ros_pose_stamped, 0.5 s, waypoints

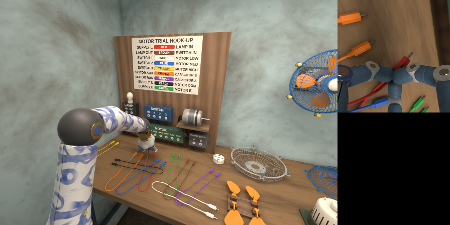R 599 75 59, 54 17 -83, 66 -69 29, 1, tips 0 -9 133, 6 3 130, -8 6 133. Base. Camera -66 -306 547, 88 35 -33, 37 -93 2
pose: {position: {x: 0.5986, y: 0.0750, z: 0.0585}, orientation: {x: 0.872, y: 0.390, z: 0.293, w: 0.034}}
gripper: {position: 0.0014}
thumb: {thumb_x: 0.0000, thumb_y: -0.0094, thumb_z: 0.1329}
index: {index_x: 0.0061, index_y: 0.0033, index_z: 0.1302}
middle: {middle_x: -0.0075, middle_y: 0.0062, middle_z: 0.1332}
base: {forward: 0.0000, left: 0.0000, turn_left: 0.000}

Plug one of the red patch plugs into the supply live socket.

pose: {position: {x: 0.5982, y: 0.1161, z: 0.1443}, orientation: {x: 0.897, y: 0.365, z: 0.249, w: 0.025}}
gripper: {position: 0.0000}
thumb: {thumb_x: 0.0000, thumb_y: -0.0047, thumb_z: 0.1301}
index: {index_x: 0.0032, index_y: 0.0022, index_z: 0.1282}
middle: {middle_x: -0.0015, middle_y: 0.0012, middle_z: 0.1282}
base: {forward: 0.0000, left: -0.0001, turn_left: 0.000}
